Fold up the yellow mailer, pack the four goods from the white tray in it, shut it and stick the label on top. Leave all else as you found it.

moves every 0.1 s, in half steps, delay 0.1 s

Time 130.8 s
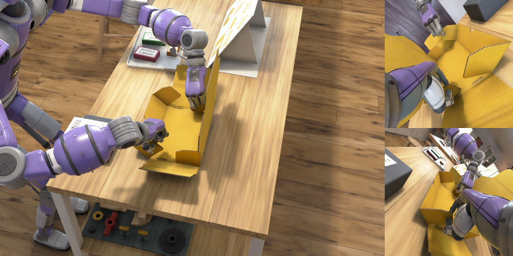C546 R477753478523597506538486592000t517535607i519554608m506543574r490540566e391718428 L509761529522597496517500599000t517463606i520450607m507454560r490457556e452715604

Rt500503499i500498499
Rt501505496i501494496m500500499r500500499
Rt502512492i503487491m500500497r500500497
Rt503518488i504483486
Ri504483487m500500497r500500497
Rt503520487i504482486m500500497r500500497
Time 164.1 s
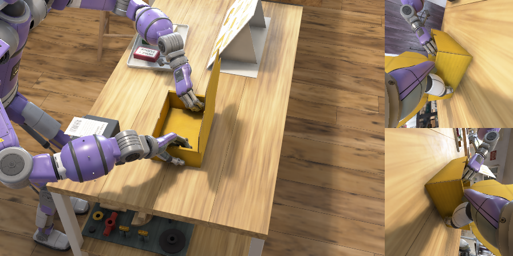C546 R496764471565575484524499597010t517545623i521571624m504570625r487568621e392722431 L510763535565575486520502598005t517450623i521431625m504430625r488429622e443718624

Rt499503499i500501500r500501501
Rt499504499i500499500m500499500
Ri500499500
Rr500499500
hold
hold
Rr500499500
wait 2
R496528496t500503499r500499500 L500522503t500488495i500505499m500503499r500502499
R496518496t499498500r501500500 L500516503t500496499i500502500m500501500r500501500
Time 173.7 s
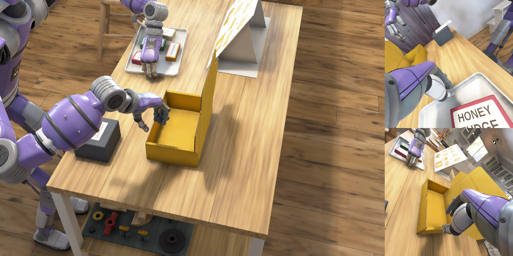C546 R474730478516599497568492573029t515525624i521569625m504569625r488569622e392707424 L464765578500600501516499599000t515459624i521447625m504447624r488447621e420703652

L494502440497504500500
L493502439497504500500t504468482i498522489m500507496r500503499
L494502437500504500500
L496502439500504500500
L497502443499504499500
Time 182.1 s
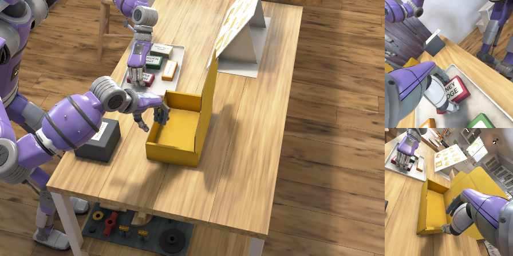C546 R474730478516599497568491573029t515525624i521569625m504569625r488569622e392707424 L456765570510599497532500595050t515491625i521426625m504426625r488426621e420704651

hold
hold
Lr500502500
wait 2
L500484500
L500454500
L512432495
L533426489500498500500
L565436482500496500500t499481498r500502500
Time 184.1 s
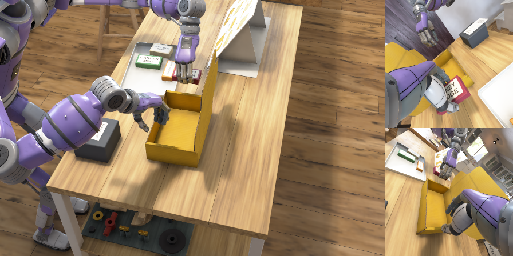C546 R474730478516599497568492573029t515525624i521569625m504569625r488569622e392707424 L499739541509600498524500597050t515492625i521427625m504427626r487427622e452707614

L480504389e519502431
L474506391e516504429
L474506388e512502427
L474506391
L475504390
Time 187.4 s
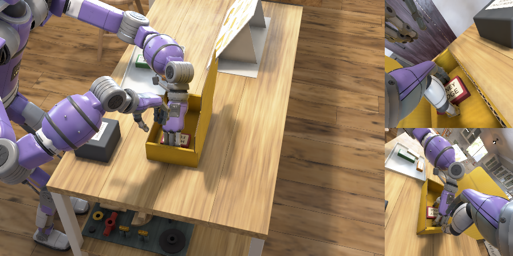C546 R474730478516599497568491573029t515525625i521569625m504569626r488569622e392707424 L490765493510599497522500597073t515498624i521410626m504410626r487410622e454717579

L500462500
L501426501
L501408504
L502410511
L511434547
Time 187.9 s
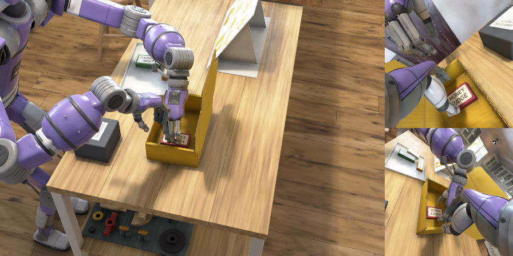C546 R474730478516599497568491573029t515525625i521569625m504569626r488569622e392707424 L490750494511599497522500597071t515497624i521410626m504410626r487409622e456712580

L520462587e505484568
L526478612e499488588
L527486616
L527492619
L526492617
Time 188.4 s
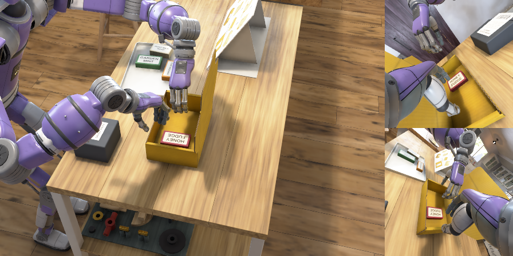C546 R474730478516599497568491573029t515525625i521569625m504569626r488569622e392707424 L495741518511599497522500597071t515497624i521410626m504410626r487409622e457707598

L521492618
L513494618
L500498619e466490582
L485500620501498501500
L465506613
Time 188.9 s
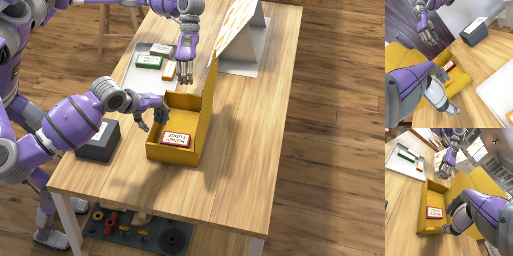C546 R474730478516599497568491573029t515525625i521569625m504569626r488569622e392707424 L499739550511599497522500598071t515497624i521410626m504410626r487409622e450707619

L450508605501496501500
L437510598
L425512590500496500500
L417516584500496500500
L414518581500496503500
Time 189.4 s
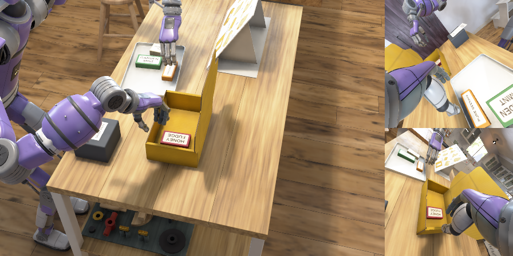C546 R474730478516599497568491573029t515525625i521569625m504569626r488569622e392707424 L483742577511599498519500598071t515497624i521410626m504410626r487409622e431703644

L413520580500496503500
L419524574501496501500
L441540554500496500500
L467554530499498501500
L488540511
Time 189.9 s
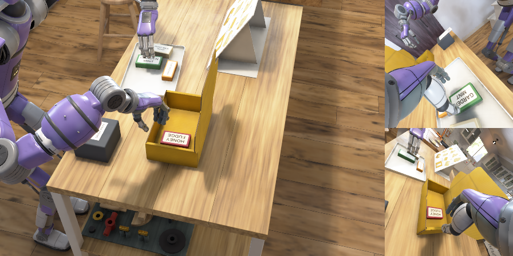C546 R474729478516599497568491573029t515525625i521569625m504569626r488569622e392707424 L463750594511599498515500599071t515497624i521410626m504410626r487409622e407687659

L498514504
hold
hold
L501526499
L501550499
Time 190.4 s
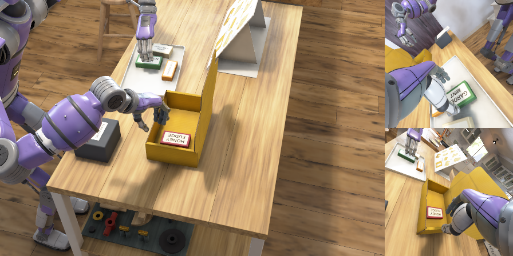C546 R474730478516599497568491573029t515525625i521569625m504569626r488569622e392707424 L463753595511599498515500599071t515497624i521410626m504410626r487409622e406686659

L500556500
L500546500
L500528500
hold
L500500500
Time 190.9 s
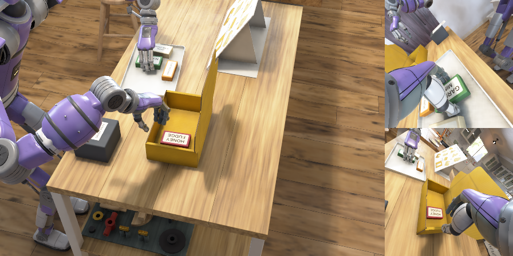C546 R474730478516599497568491573029t515525625i521569625m504569626r488569622e392707424 L463765595510599498515500599071t515497624i521410626m504410626r487409622e409691658

hold
Lt500497500i500501500m500503500r500503500
Lt500495500i500504500m500505500r500505500
Lt500495500
Lt500495500i500504500m500505500r500505500
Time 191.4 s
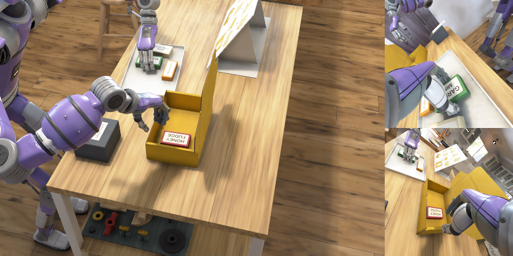C546 R474730478516599497568491573029t515525625i521569625m504569626r488569622e392707424 L463765595510599498515500599065t515493624i521413626m504414626r487413622e409691658

Lt500495500i500504500m500505500r500505500
Lt500496500i500504500m500505500r500505500
Lt500496500i500504500m500505500r500505500
Lt500496500i500505500m500506500r500505500
Lt500501500i500505500m500500499r500505500
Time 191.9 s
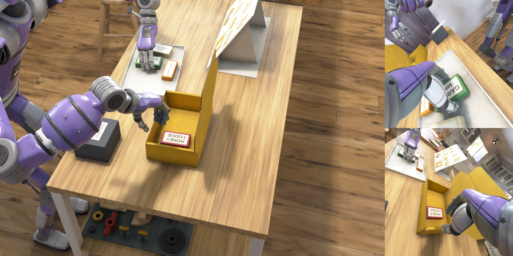C546 R474730478516599497568491573029t515525625i521569625m504569626r488569622e392707424 L463765595510599498515500599054t515488624i521419626m504420626r487420622e409691658

Li500505500r500499500
Lt500495500i500501500m500502500r500501500
Lt500486499i500504499m500505500r501502500
Lt501480498i500507499m501507499
Li500509499r500503499
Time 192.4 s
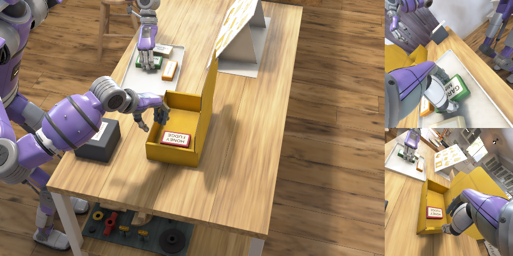C546 R474730478516599497568491573029t515525625i521569625m504569626r488569622e392707424 L463765595510599498515500599052t516488624i521421625m504422626r487422622e409691658

Lt500481498i500510499m500507499
hold
hold
Lt500481497
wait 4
L500494500
L500470500
L503442497
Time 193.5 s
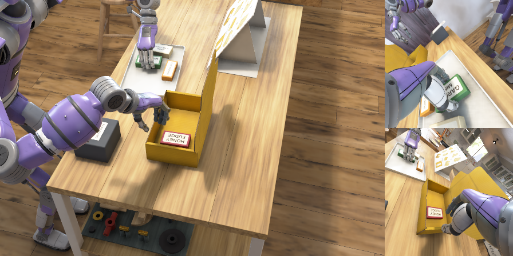C546 R474730478516599497568492573029t515525625i521569625m504569626r488569622e392707424 L463764595510599498515500599050t516487625i521422626m504422626r487422621e409690658

L518430484
L538432465500502500500
L564448442500504500500e568554468
L581466426500504500500e594566446
L589470416500504500500
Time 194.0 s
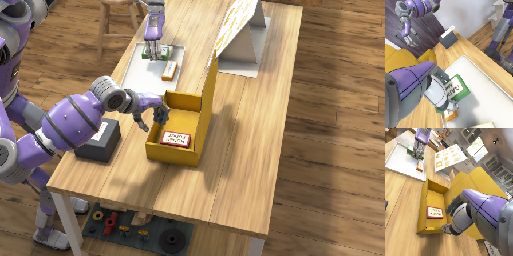C546 R474730478516599497568492573029t515525625i521569625m504569626r488569622e392707424 L472748586510599498517500599050t516487625i521422626m504422626r487422621e414694656

L589472413500504500500
L582474412500504500500
L574478406500504500500
L560482397501504499500
L546488393
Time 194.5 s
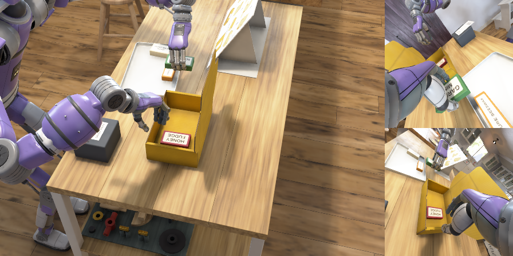C546 R474730478516599496568492573029t515525625i521569625m504569626r488569622e392707424 L494741562509600498521500598050t516487625i521422626m504422626r487422621e440706634

L528494388499502499500
L512498386e539498421
L497504387
L487506388500500497500
L478510387
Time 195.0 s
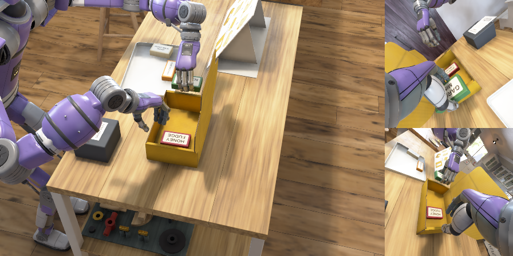C546 R474730478516599497568492573029t515525625i521569625m504569626r488569622e392707424 L498740533509600498522500597050t516487625i521422626m504422626r487422621e453707611

L476508397
L485506436
L494502476
hold
hold
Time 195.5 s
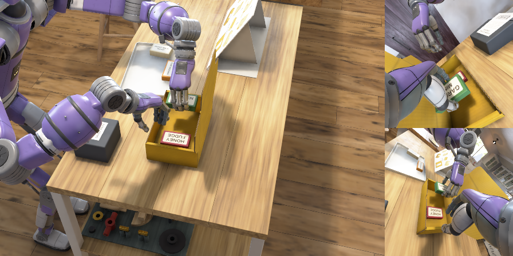C546 R474730478516599497568492573029t515525625i521569625m504569626r488569622e392707424 L495741515510599498522499597050t516487625i521422626m504422626r487422621e457708597

Lt499482497m501507498r501502500
hold
L500520500
L500558497
L500586497e489534499
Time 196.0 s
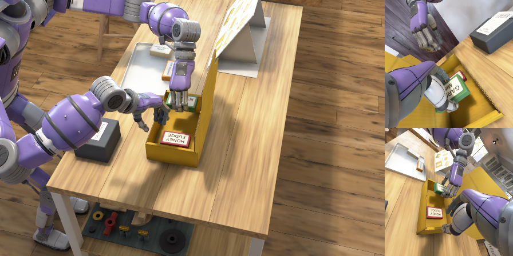C546 R474730478516599497568491573029t515525625i521569625m504569626r488569622e392707424 L495745515510599498522500597050t515488624i521422626m504422625r488422622e456709597

L499592499e487534501
L500578500
L500556500
L500534500
L500514500
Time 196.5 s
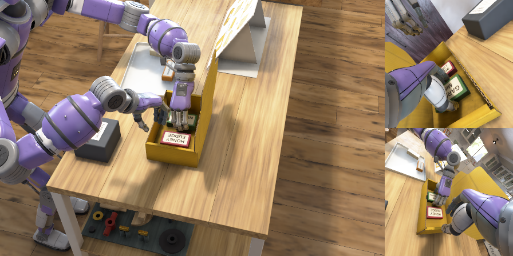C546 R474730478516599497568492573029t515525625i521569625m504569626r488569622e392707424 L495764515510599498523500597050t515488624i521422626m504422625r488422622e453717596

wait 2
Lt500490499i500505499m500504499r500501500
Lt500501500i500501500m500501500r500501500
Li500499500m500499500r500499500
Lt500501500i500498500m500498500r500498500
Lt500501500i500497500m500497500r500497500
Lt500502500i500497500m500497500r500496500
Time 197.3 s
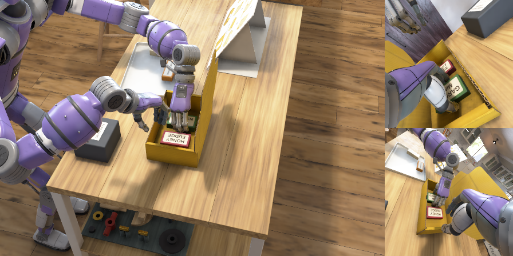C546 R474730478516599497568491573029t515525625i521569625m504569626r488569622e392707424 L495765515510599498522500597054t515490624i522421626m504421625r488421622e453718596

Lt500506500i500493500m500493500r500492500
Lt500503500
Lm500494500
hold
Lm500497500
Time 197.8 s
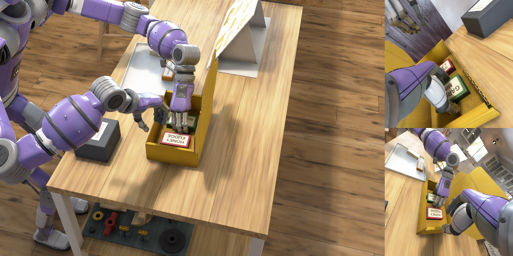C546 R474730478516599497568491573029t515525625i521569625m504569626r488569622e392707424 L495765515510599498522500597066t515494624i522413626m504414625r488412622e453718596

hold
L500480500i499500500
L500444500
L501416501m500501500
L500408506
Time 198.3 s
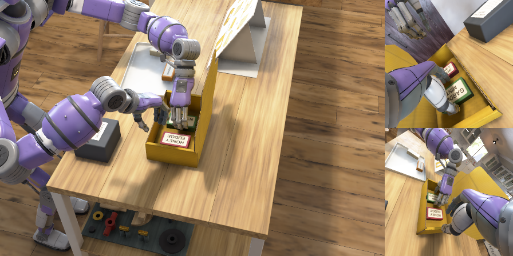C546 R474730478516599497568491573029t515525625i521569625m504569626r488569622e392707424 L495757515510599498522500597067t515494624i521413626m504411625r488412622e454716597

L506418527
L515440567m500501500e501466548
L522468599
L524480616
L520488620
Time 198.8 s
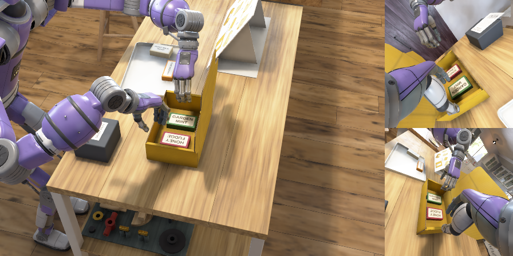C546 R474730478516599497568491573029t515525625i521569625m504569626r488569622e392707424 L498741530511599498522500597066t515494624i521413626m504412625r488412622e455707606

L513490621
L500496619500502500500
L488500617
L475504618501504501500e450488581
L464506614
